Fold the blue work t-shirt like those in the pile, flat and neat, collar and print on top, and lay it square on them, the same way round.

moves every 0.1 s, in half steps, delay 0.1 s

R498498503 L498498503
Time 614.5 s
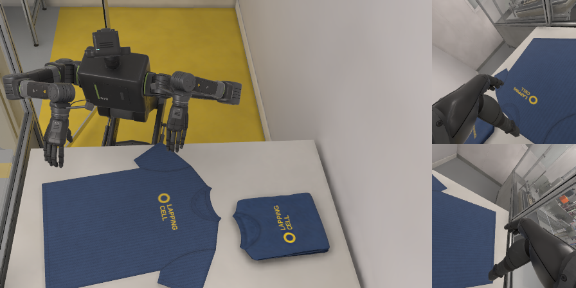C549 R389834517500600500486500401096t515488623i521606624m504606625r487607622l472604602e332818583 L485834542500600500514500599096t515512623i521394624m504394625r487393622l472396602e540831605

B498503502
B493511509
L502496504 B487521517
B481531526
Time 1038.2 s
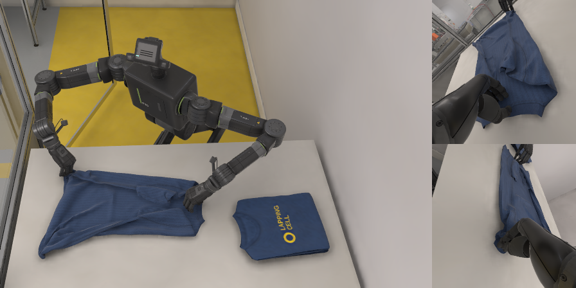C549 R371911553487599490587507452000t513551623i521547625m502547625r487547622l472548609e338867642 L510911519500600499597500523019t515470624i521436625m504435625r488435622l472433609e588859576

L523502499
L524504500500498500500
L523504499500498500500
L524502500501496498500i500501499m499500500
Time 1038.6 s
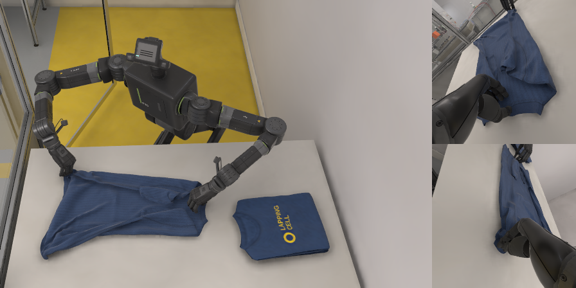C549 R371911553487599490587507452000t513551623i521547625m502547625r487547622l472548609e338867642 L515911518500600500597501525020t515470625i521435626m505435625r488435622l472433609e589859580

L523502499
L522502501i500501499
L520502500498498499500i500501500
L519502501t500502500i500501500
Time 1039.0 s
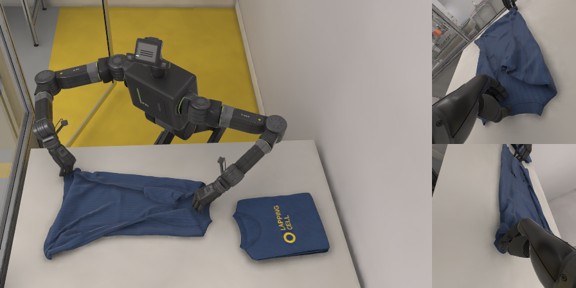C549 R371911553487599491587507452000t513551623i521547625m502547625r487547622l472548609e338867642 L519911518500600500596500526019t515470625i521435625m504435625r488435622l472433609e590859583

L517502500500498500500
L514502501
L513502499501498498500t500502500i500501500m501501500
L510502500
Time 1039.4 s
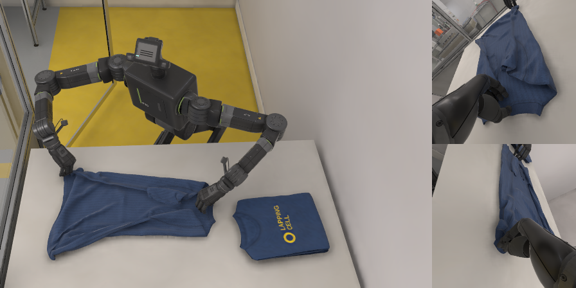C549 R371911553487599491587507452000t513551623i521547625m502547625r487547622l472548609e338867642 L522911518499600500596501528019t515470624i521436625m504435625r488435622l472433609e591859585

L510502500500498500500t500502500
L507502500500498500500t500502500
L504502501
hold
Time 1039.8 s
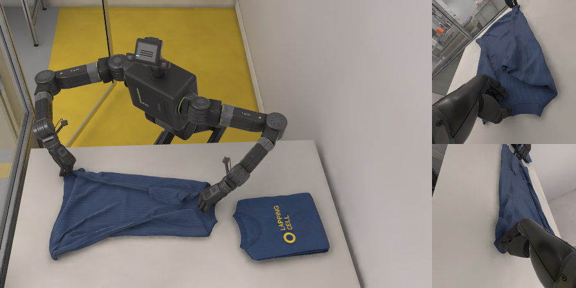C549 R371911553487599491587507452000t513551623i521547625m502547625r487547622l472548609e338867642 L524911518499600500596501529020t515471624i521436625m505436625r488435622l472433609e591859586

Lm499500500
hold
Lt500501501
hold
L503502500
L504502501t500501500
L507504500
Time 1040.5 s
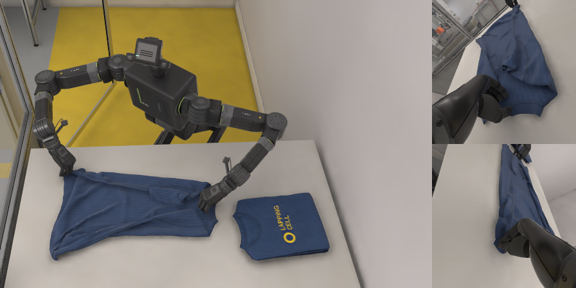C549 R371911553487599490587507452000t513551623i521547625m502547625r487547622l472548609e338867642 L525911518500600500596501529019t515471625i521436625m504436625r488435622l472433609e591859587

L507504500
L512502501501498498500
L514502501
L514504501501496498500
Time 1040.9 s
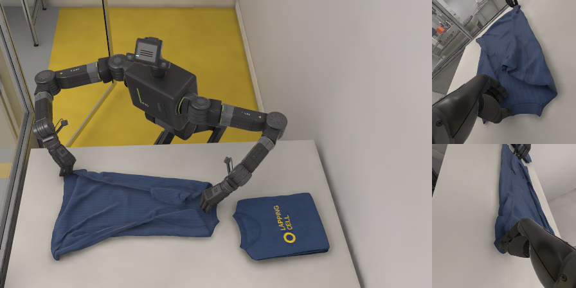C549 R371911553487599490587507452000t513551623i521547625m502547625r487547622l472548609e338867642 L527911518500600500596500530020t515471624i521436625m504436625r488435622l472433609e591859587

L514504501
L516502502m501499501
L516502502500498497500
L514504501
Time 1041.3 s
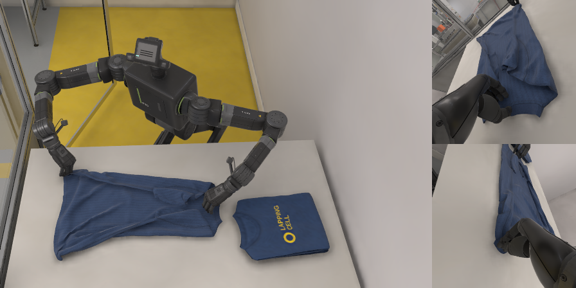C549 R371911553487599490587507452000t513551623i521547625m502547625r487547622l472548609e338867642 L529911518500600500595500531020t515471624i521436625m504436626r488435622l472433609e591859589

L512504501
L512504501500498500500
L510502500m499500500
L507502500501498498500t500501501
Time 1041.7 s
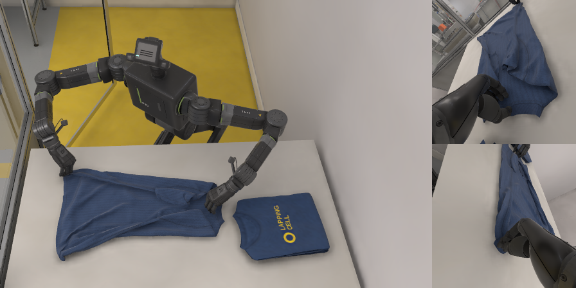C549 R371911553487599490587507452000t513551623i521547625m502547625r487547622l472548609e338867642 L532911518500600499595500532020t515471624i521436625m505435626r488435622l472433609e591860591

L504502501
L504504501
hold
Li500500499
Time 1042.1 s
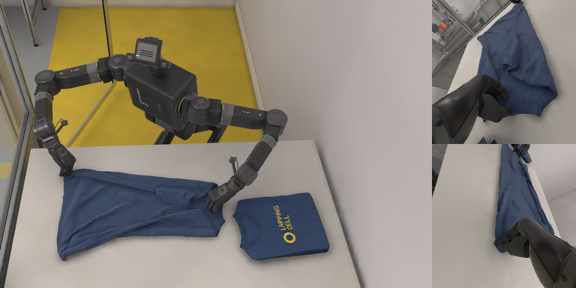C549 R371911553487599490587507452000t513551623i521547625m502547625r487547622l472548609e338867642 L533911518500600500594500533019t515470625i521436625m504435625r488435622l472433609e591859591

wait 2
Lt500502500i500500501
L500502500t500507500i500496501m500496500r500496500l500496500
L500496500t500510500i500494501m500493500r500494500l500494500
L500490500t500510499i500493500m500492499
R499504502 L497482500t500508500i500494500m500495500
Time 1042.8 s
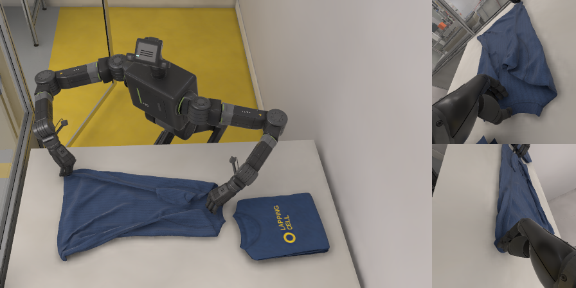C549 R371911553487599491587507452000t513551623i521547625m502547625r487547622l472548609e338867642 L533911518501600500594499533030t515476625i521432626m504430625r488430622l472428609e591859591

L496474502t500501500i500498500m501500500
R499506502 L494468501t500497500i500501500m500502500
L492460497500498503500m500502500
L481452492500496503500
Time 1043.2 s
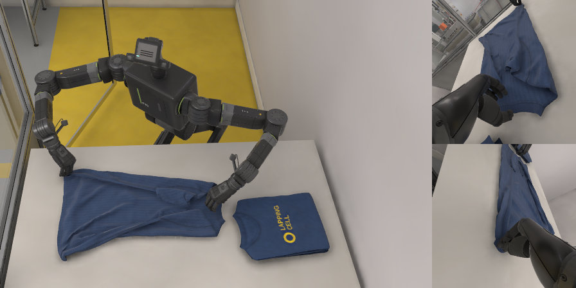C549 R371911553487599491587507452000t513551623i521547625m502547625r487547622l472548609e338867642 L533906518501600500594500533034t515479624i521429625m504429625r488429622l472427609e591859592

L469446485499496504500
L454444479498496503500
L443448473498494503500
L436462469498492503500
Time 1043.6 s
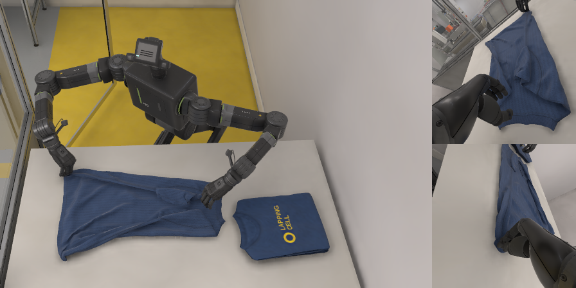C549 R371911553487599491587507452000t513551623i521547625m502547625r487547622l472548609e338867642 L526896515498600499593502536033t515477624i521430625m504430625r488429622l472427609e591858587

L430478467499490504500
L425486463498490503500
L418488460498490503500
L410490457498490503500
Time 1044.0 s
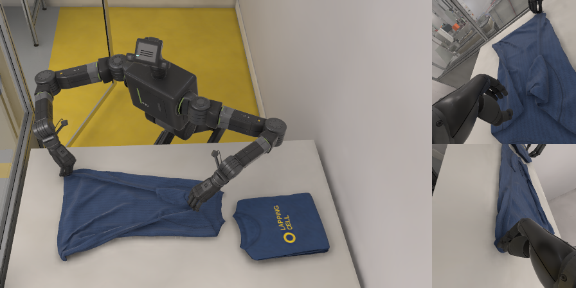C549 R371911553487599491587507452000t513551623i521547625m502547625r487547622l472548609e338867642 L512891507496600498591505542032t515477624i521430625m504430625r488429622l472427609e588856575

L407492455498490503500
L402492454496490505500
L401492453496490505500
L396494452498490503500
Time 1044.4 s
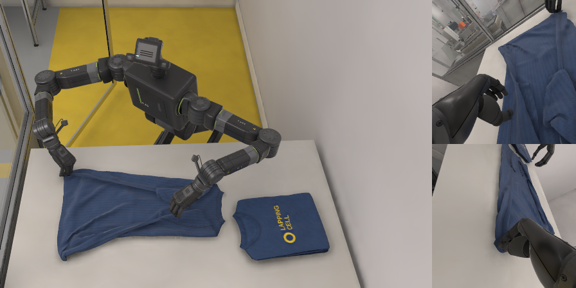C549 R371911553487599491587507452000t513551623i521547625m502547625r487547622l472548609e338867642 L493890498493600497587507548032t515477624i521430625m504430625r488429622l472427609e581854558

L396494452496490502500e433496415
L396494452496488502500e429492421
L398494453495488504500e427490430
L398496456496490505500
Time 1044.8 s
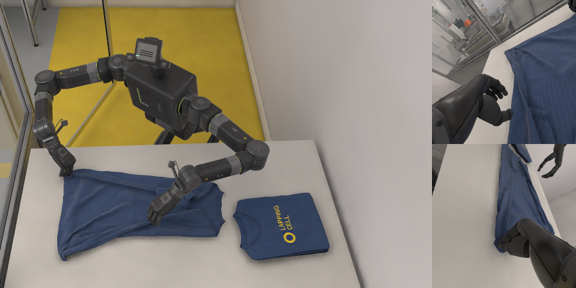C549 R371911553487599491587507452000t513551623i521547624m502547625r487547622l472548609e338867642 L473889488492600495583509554032t515477624i521430625m504430625r488429622l472427609e567853541

L398496456496490505500
L404498458498490503500
L408496460496490502500
R500504503 L409498462496490502500
